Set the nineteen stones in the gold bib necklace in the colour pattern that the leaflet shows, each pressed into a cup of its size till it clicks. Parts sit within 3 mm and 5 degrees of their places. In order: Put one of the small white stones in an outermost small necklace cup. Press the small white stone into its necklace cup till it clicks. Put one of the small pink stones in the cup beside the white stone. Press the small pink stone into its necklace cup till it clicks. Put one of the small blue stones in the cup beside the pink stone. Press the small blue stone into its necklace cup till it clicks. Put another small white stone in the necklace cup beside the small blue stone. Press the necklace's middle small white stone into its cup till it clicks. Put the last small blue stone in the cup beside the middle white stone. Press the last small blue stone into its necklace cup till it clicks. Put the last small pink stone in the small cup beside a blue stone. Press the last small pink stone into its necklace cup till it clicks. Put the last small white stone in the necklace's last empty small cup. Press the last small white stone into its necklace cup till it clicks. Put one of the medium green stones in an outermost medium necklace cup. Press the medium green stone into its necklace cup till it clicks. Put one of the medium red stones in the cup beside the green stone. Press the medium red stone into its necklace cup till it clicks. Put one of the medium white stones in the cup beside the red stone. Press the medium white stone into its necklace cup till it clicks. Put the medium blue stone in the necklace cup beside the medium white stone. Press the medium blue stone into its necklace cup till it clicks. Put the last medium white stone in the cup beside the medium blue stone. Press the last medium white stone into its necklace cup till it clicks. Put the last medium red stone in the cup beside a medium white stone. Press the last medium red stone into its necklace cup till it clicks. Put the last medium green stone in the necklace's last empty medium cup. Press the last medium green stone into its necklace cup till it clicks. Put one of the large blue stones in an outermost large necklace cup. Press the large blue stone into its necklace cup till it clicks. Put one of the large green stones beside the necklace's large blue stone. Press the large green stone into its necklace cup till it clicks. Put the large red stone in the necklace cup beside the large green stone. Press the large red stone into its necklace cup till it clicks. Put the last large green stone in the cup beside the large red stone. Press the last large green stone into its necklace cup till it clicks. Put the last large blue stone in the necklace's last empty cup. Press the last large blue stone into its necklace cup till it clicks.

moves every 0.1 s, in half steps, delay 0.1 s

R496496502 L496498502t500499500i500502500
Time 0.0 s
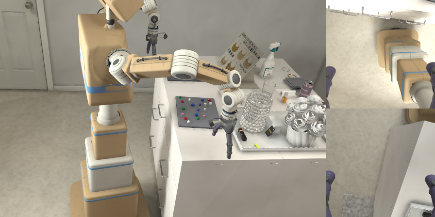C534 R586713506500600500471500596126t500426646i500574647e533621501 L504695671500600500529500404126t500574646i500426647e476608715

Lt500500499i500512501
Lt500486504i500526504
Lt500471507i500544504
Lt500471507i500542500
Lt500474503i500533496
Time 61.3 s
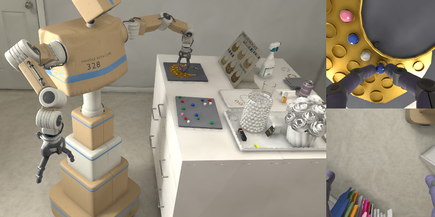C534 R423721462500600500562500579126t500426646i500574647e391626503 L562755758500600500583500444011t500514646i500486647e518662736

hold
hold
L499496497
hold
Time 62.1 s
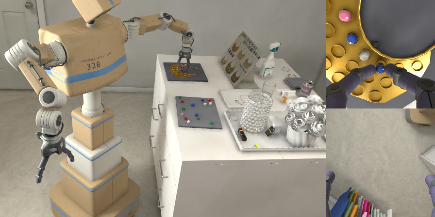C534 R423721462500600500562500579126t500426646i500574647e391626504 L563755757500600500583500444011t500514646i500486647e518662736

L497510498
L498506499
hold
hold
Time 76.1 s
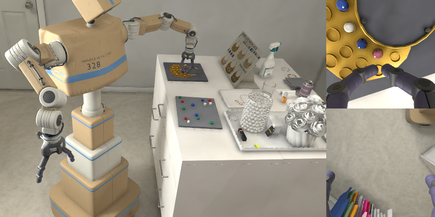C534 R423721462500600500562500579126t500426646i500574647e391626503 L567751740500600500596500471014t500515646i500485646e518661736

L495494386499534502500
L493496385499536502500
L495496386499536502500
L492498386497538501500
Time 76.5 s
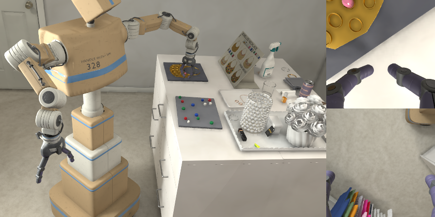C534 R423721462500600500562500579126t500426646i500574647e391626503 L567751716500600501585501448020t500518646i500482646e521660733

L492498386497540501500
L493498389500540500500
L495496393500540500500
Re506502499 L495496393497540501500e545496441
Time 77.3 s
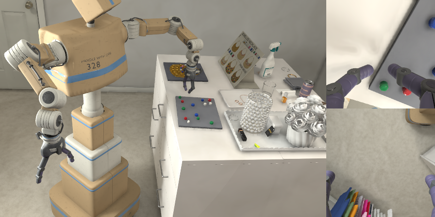C534 R423721461500600500562500579126t500426646i500574647e391626504 L566751673500600500546500411020t500518646i500482646e538661710

L494496395499540502500e531492410
L495498396498538499500e530486405
L494496390498540499500
L494496390500538500500
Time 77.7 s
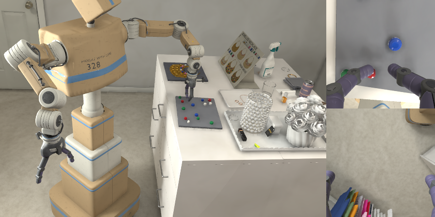C534 R423721461500600500562500579126t500426646i500574647e391626504 L565751650500600500518500402020t500519646i500482646e544659691

L494498387500538500500
L496498388498536499500
L494500390498536499500
L493502392498534499500
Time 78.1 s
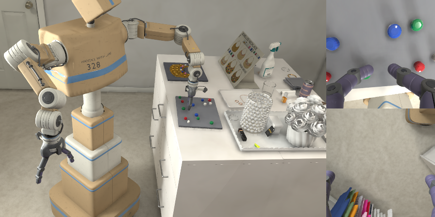C534 R423721461500600500562500579126t500426646i500574647e391626504 L565751623499600500487500401020t500519646i500482646e544659667

L493506406498528499500
L496508427498520499500
L497506464498512499500
L498502489
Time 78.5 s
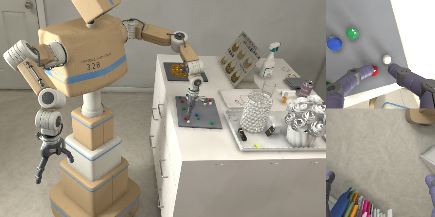C534 R423721461500600500562500579126t500426646i500574647e391626504 L564752607499600500472500404020t500519646i500482646e538661649

hold
hold
hold
hold
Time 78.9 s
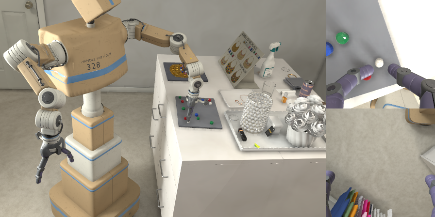C534 R423721461500600500562500579126t500426646i500574647e391626504 L564753606500600500471500404020t500519646i500482646e538661649

L498498506
L498498511
hold
hold
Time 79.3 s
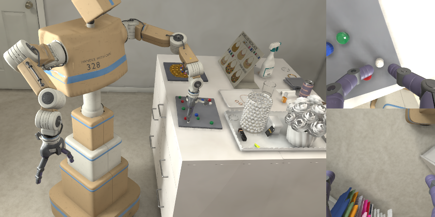C534 R423721461500600500562500579126t500426646i500574647e391626504 L564753607500600500471500404020t500519646i500482646e539661650

hold
L498500503
L498510503
L498520503
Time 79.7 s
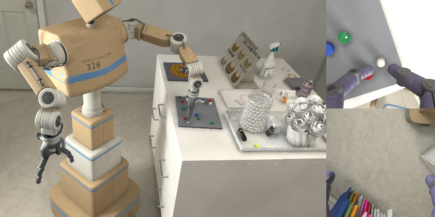C534 R423721461500600500562500579126t500426646i500574647e391626504 L564754607500600500471500404020t500519646i500482646e539662650

L498522503
L498520503
hold
hold
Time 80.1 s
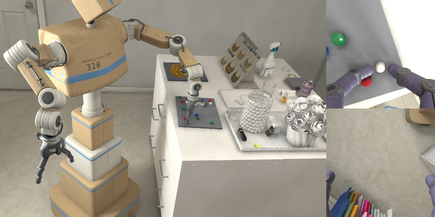C534 R423721461500600500562500579126t500426646i500574647e391626504 L564758607500600500471500404020t500518646i500482646e538665649

hold
Lt500496500i500504500
hold
Lt500496500
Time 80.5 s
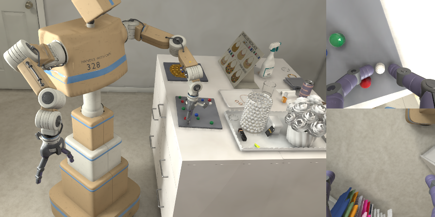C534 R423721461500600500562500579126t500426646i500574647e391626504 L564758607500600500471500404017t500517646i500483646e538665649

Lt500496500i500504500
Lt500499500i500502500
Li500502499
L498490506t500498499i500503499
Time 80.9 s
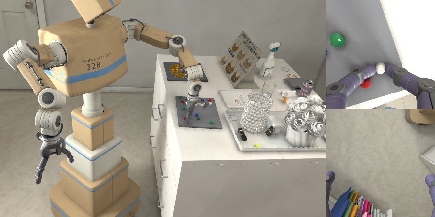C534 R423721461500600500562500579126t500426646i500574647e391626504 L564758607500600500471500404012t500514646i500486647e538665649

L499472509
L499462523500498500500
L500468546500494500500
L504476570500490500500
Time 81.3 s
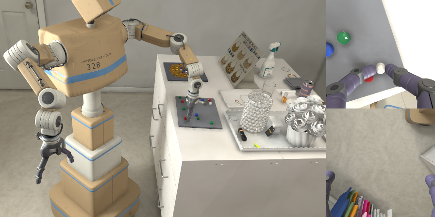C534 R423721461500600500562500579126t500426646i500574647e391626504 L564752611500600500472500404011t500514646i500486646e541661655

L505482593500486500500
L506490605502482501500
L507496608501480503500
L507498608499480502500
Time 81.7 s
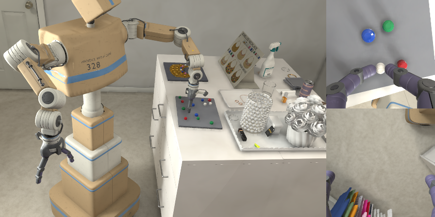C534 R423721461500600500562500579126t500426646i500574647e391626504 L566750631500600500484500401011t500514646i500486646e545659676

L506498610500478500500
L507498608502478501500
L507498608502476501500
L507498608500476500500
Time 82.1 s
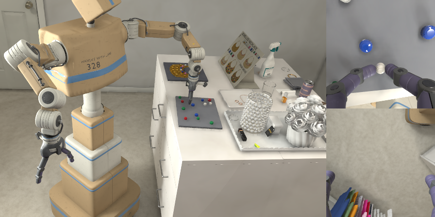C534 R423721461500600500562500579126t500426646i500574647e391626504 L567750654500600500501500400011t500514646i500486646e543659697

L507498608500476500500
L507498608502476501500
L508496607502474501500
L508496607500474500500
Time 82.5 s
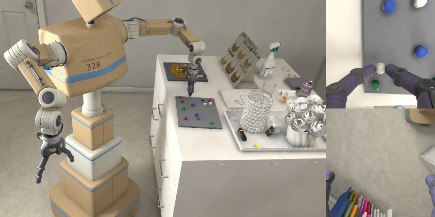C534 R423721462500600500562500579126t500426646i500574647e391626504 L569750674500600500517500401011t500514646i500486646e536659713

L507498608500476500500
L506498605500478500500
L505498607501476498500
L505496607501478498500
